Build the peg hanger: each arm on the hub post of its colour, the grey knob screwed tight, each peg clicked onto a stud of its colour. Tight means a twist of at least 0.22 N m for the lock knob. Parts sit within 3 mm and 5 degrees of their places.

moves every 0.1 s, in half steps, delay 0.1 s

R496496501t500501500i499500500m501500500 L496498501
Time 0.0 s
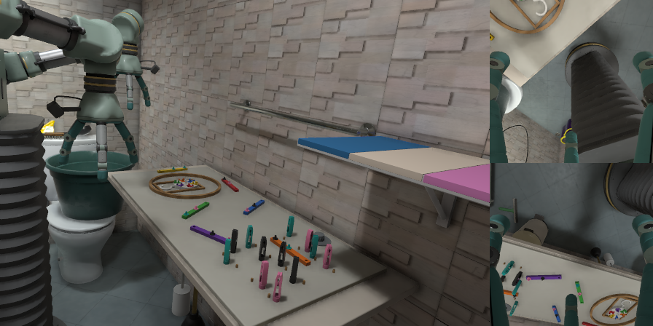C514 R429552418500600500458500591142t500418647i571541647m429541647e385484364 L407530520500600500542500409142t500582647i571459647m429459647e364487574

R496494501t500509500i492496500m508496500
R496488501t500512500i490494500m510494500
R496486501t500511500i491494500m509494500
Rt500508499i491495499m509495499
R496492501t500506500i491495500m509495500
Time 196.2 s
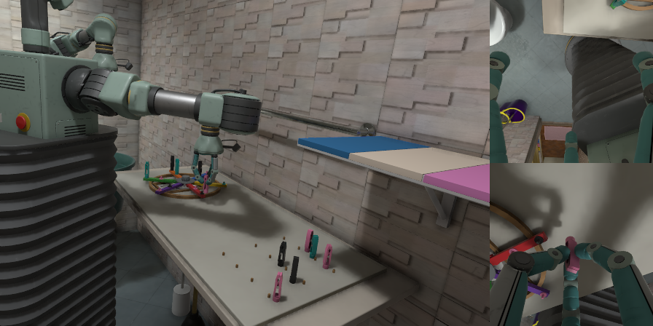C514 R475585511500600498463498407009t500490645i512506647m488506647e500523447 L373530559500600500593500464142t500582647i571459647m429459647e316491593

R397490611500470500500e499554679
R393492605498468500500t500515491i473489482e485542680
R389492602499468502500
R385492597499468502500
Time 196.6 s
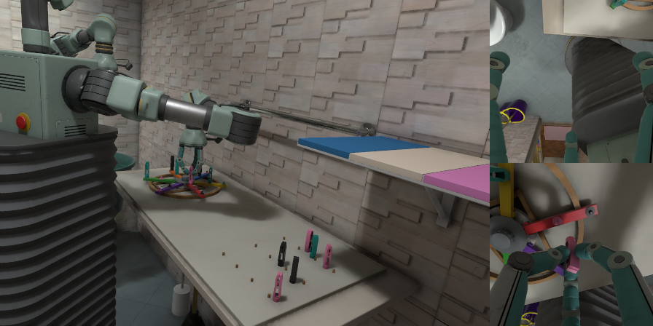C514 R460584530500600497479497402009t500490645i512506647m488506647e501533475 L373530559500600500593500464142t500582647i571459647m429459647e316491593

R384492591500470502500m527489481
R384492585500472500500
R396494572500476500500
R411498556500480500500
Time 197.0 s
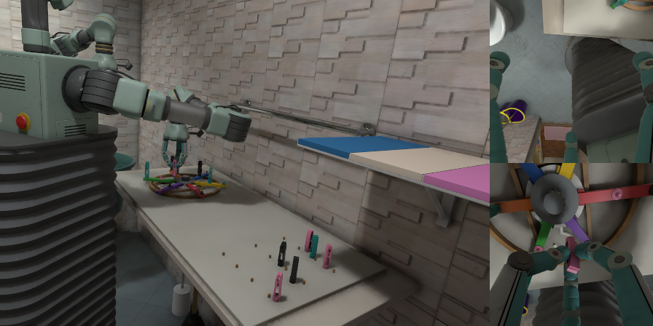C514 R440583546500600496497496400009t500490645i512506647m488506647e491537507 L373530559500600500593500464142t500582647i571459647m429459647e316491593

R439510537
R463520519502492501500
R483520508
Ri473490482m527489482
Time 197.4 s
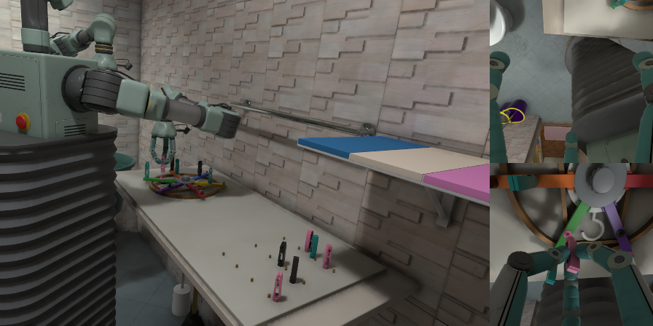C514 R430585553500600496505496400009t500490645i512506647m488506647e486538515 L373530559500600500593500464142t500582647i571459647m429459647e316491593

R498504499500500500500
hold
hold
hold
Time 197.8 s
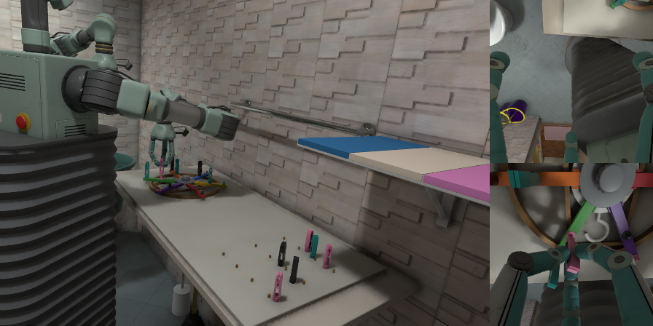C514 R430587553500600497505497400009t500490645i512506647m488506647e486539515 L373530558500600500593500464142t500582647i571459647m429459647e316491593

R498500499496502501500
R498504499492504500500t500514492
R498506499
R498508500
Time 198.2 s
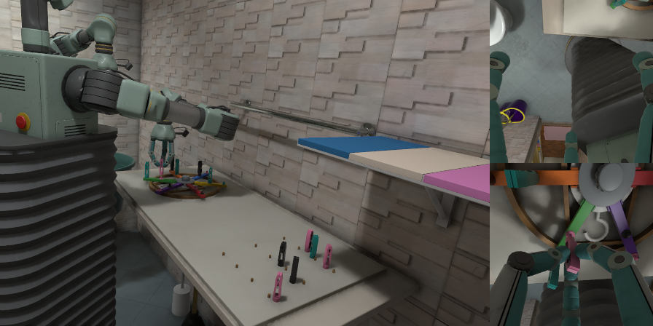C514 R430587553500600494504494400009t500490645i512506647m488506647e486539516 L373530559500600500593500464142t500582647i571459647m429459647e316491593

R498508500498502500500
R498512499
R498514499
R500518498
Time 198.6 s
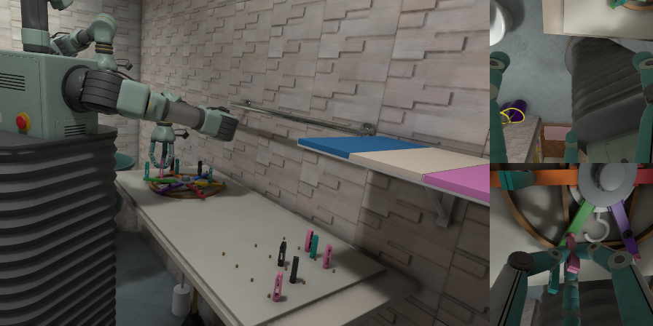C514 R430589553499600492503492400009t500490645i512506647m488506647e485540516 L373530559500600500593500464142t500582647i571459647m429459647e316491593

R500524500
R500532500
R498530499
R498522499t500513493i473491483m528490482
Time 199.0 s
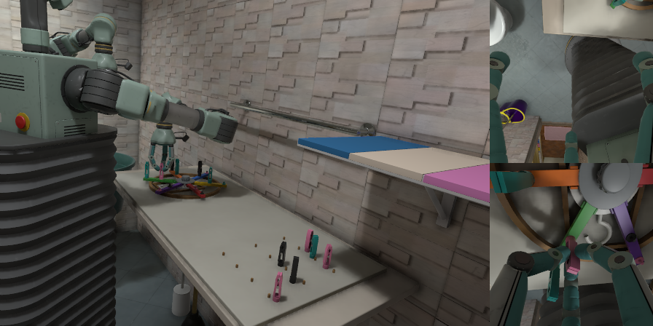C514 R430592553499600493502493400008t500491645i512507646m489506646e485542516 L373530558500600500593500464142t500582647i571459647m429459647e316491593

Rt500515491i475486483m524486483
hold
hold
Rt500507496i487493493m513493493
R500516498t500499500i500501500m500500501
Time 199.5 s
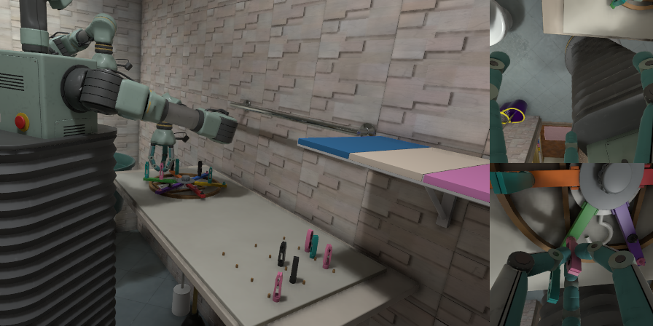C514 R430592553499600493502493400008t500491644i512506646m489506646e485542516 L373530558500600500593500464142t500582647i571459647m429459647e316491593

R499514496t500498500i501501500m499501500
R499506496t500496501i502503500m498502500
R499482494t500495501i502503500m498503500
R501460494t500491501i506505500m494505500
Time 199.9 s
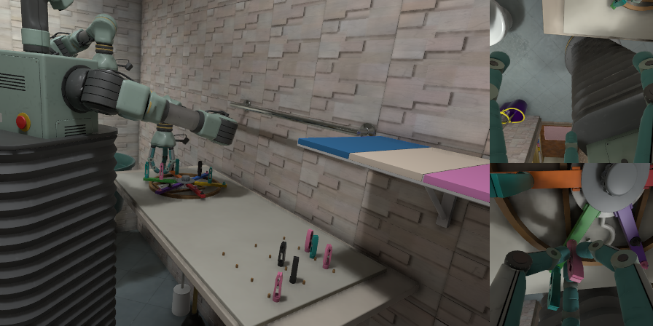C514 R430594554499600492503492400013t500489644i515507646m486507646e485543515 L373530559500600500593500464142t500582647i571459647m429459647e316491593

R509444488t500487502i510507501m489508500
R524440480t500488502i508505501m491505500e522468480
R551454463502502500500i504503500m495503500e534474451
R575472443502504500500
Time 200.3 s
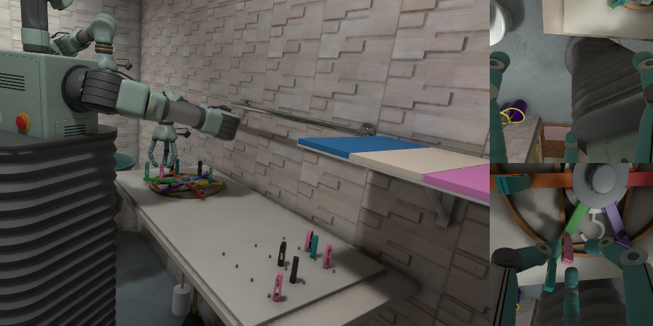C514 R433585551499600493502493400037t500474646i523513647m476514647e488538513 L373530559500600500593500464142t500582647i571459647m429459647e316491593

R597490426502506500500
R608496411502508500500t500499500
R611500404502508500500
R609498398501508498500
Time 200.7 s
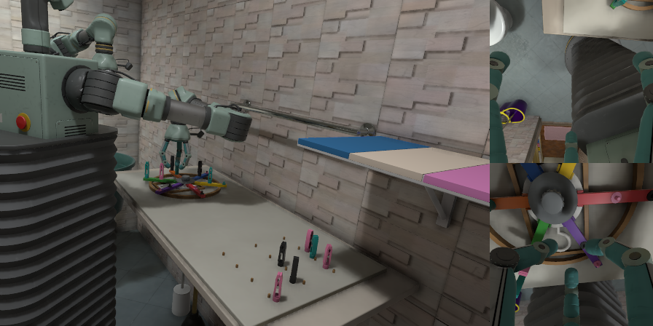C514 R447584540499600494499494400038t500473647i523514646m476514646e495536498 L373530559500600500593500464142t500582647i571459647m429459647e316491593

R605500395501506498500
R601498390501506498500
R597498387502508500500
R593498381
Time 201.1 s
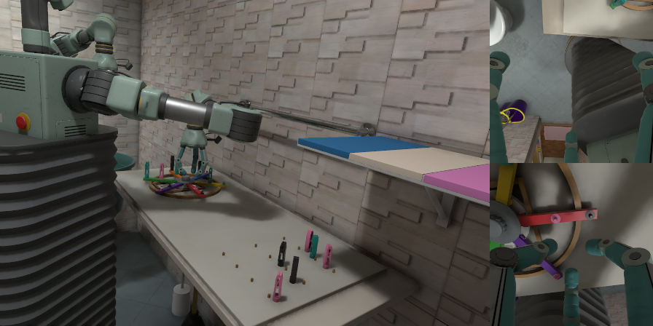C514 R464584524500600495495495400038t500473647i523514646m476514646e501531471 L373530558500600500593500464142t500582647i571459647m429459647e316491593

R588498378502508500500
R584498377501508498500
R579498374501508498500
R576498371501508498500
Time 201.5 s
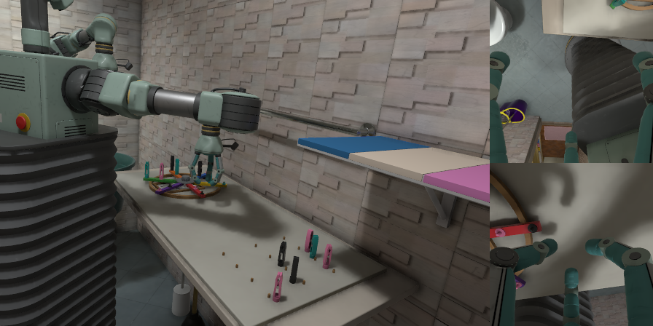C514 R481585502500600496491496401038t500473647i523514646m476514646e497517437 L373530558500600500593500464142t500582647i571459647m429459647e316491593

R572498368502508500500
R569498365502508500500e424434378
R562498364502508500500
R560498363502508500500
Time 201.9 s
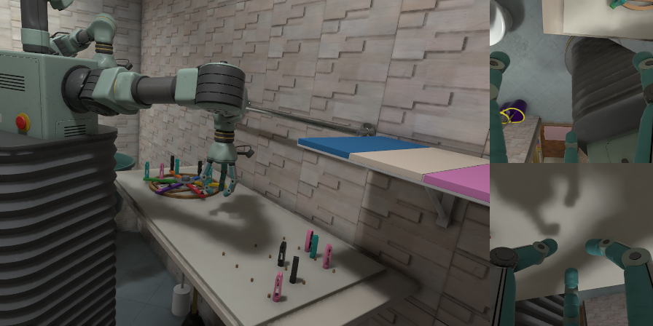C514 R491585484500600497487497401038t500473647i523514646m477514646e488508420 L373530558500600500593500464142t500582647i571459647m429459647e316491593

R555500360502508500500
R551500359501508498500
R546498356e420470433
R542498356501506498500e424478440
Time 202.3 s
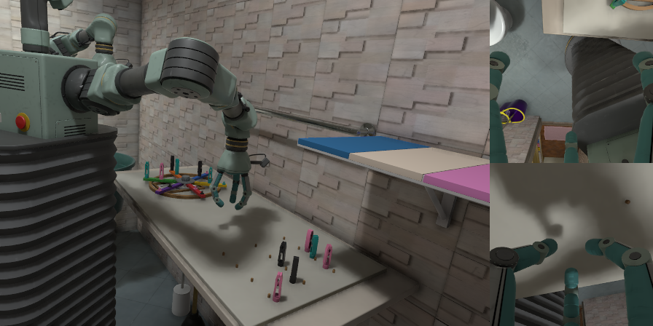C514 R500585462500600499483498402038t500473647i523514646m477514646e475500405 L373530558500600500593500464142t500582647i571459647m429459647e316491593

R540498355502506500500e427484445
R537498353502508500500e436488456
R537498353500508500500e444494462
R542498355500506500500
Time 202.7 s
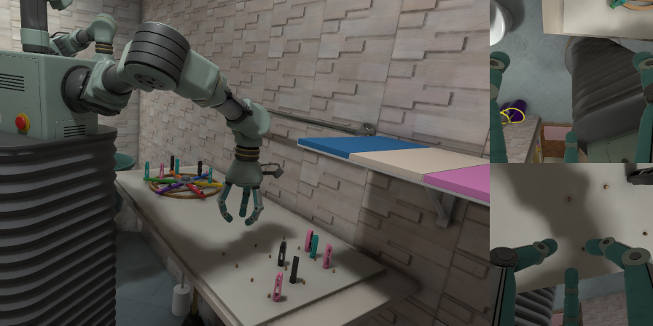C514 R507585439500600500479500402038t500473647i523514646m476514646e463496396 L373530558500600500593500464142t500582647i571459647m429459647e316491593

R546498357500504500500
R555498360
R562498364500502498500
R568498371
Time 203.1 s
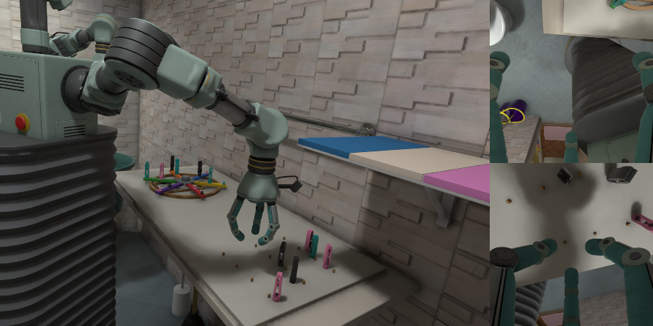C514 R516586414500600500476500403038t500473647i523514646m477514646e457497392 L373530558500600500593500464142t500582647i571459647m429459647e316491593

R565500384e527532508
R559502400
R541512429
R524522455
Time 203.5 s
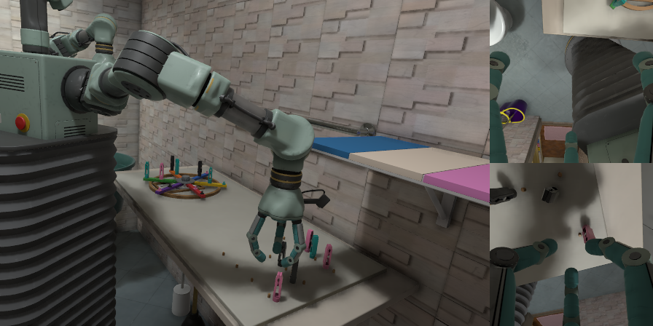C514 R526586397500600500476500403038t500473647i523514646m477514646e461502393 L373530558500600500593500464142t500582647i571459647m429459647e316491593

R509520479
hold
hold
R498498499500500500500
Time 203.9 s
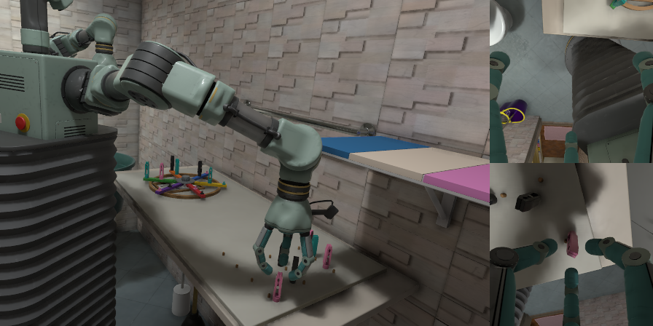C514 R528589395500600500476500403038t500473647i523514646m477514646e462504393 L373530559500600500593500464142t500582647i571459647m429459647e315491593

hold
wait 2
R496522499500502500500t500505500i496498500m504498500
R494542499502504500500
R494546499502506500500t500505500i496498500m504498500
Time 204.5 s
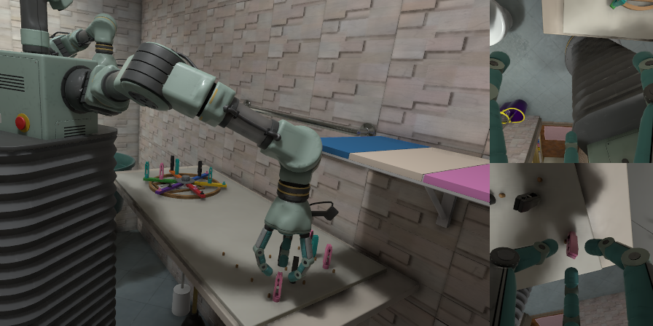C514 R528592395500600500475500403032t500476647i521513646m479512647e463506394 L373530559500600500593500464142t500582647i571459647m429459647e316491593

R496532499t500505500i496497500m504497500
R498514499t500505500i496497500m504497500
Rt500505500m504497500
Rt500505500i496498500m504498500
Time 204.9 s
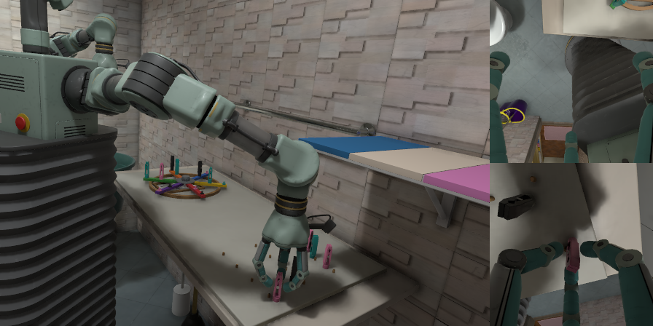C514 R528597395500600501473501404022t500482647i517510646m483509647e463509393 L373530558500600500593500464142t500582647i571459647m429459647e316491593

R498494500t500505500i496498500m504498500
R496478501t500505500i496498500m504498500
R495460505500498500500t500505500i496497500m504498500
R485452522500494500500t500505500i500500499m501500500
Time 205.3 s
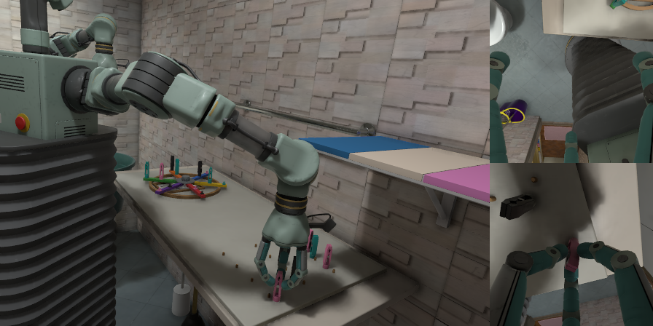C514 R528594395500600501474501404013t500488647i514508647m486508647e463507393 L373530558500600500593500464142t500582647i571459647m429459647e316491593

R474456545500488498500t500503500
R457470578500482498500t500507496i490495494m511494494e477468491
R446484601500476498500t500512492i480489489m520488488e477472491
R436492620500472500500t500517489i475486484m525485482e485476495
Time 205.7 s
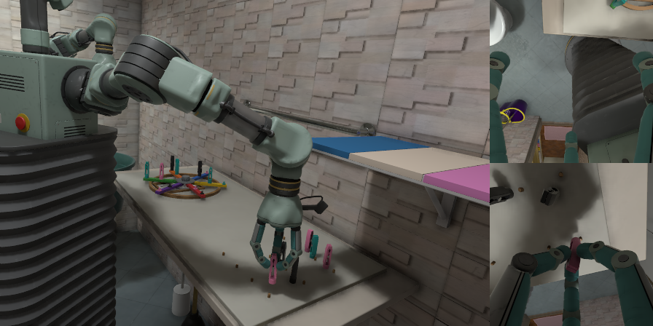C514 R524589403501600500480500402010t500491646i513507646m487507647e460502393 L373530558500600500593500464142t500582647i571459647m429459647e316491593

R432496629500470500500e494478501
R431496633500470500500i477488485m525488483e504482507
R429496634500470500500t500515491e513486513
R429496634500470500500i477489486e523492517
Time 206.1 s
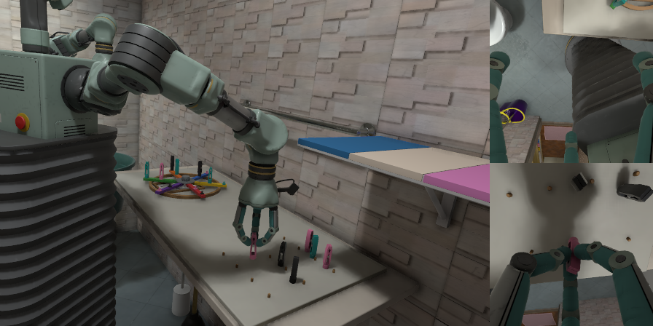C514 R513589423501600499496500400007t500492645i512506645m488506646e458498392 L373530559500600500593500464142t500582647i571459647m429459647e316491593

R429498634500470500500
R429498634500470500500
R430498632500470500500
R430496632502470500500
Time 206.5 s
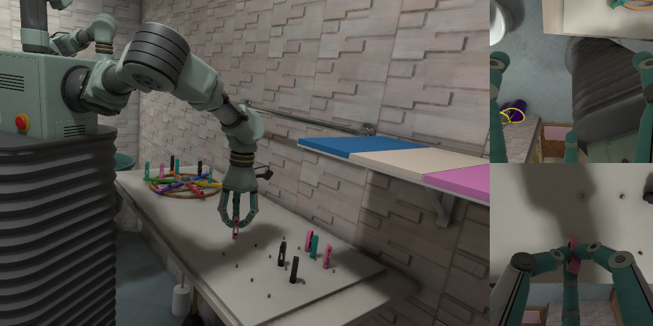C514 R503589445501600499513499401007t500492645i512506646m488506646e462497395 L373530559500600500593500464142t500582647i571459647m429459647e316491593

R431496633502470500500e571524555
R431496633500470500500e579532564
R433494635500468500500e586542578
R440490637500470500500i476490485m525489483e592548593
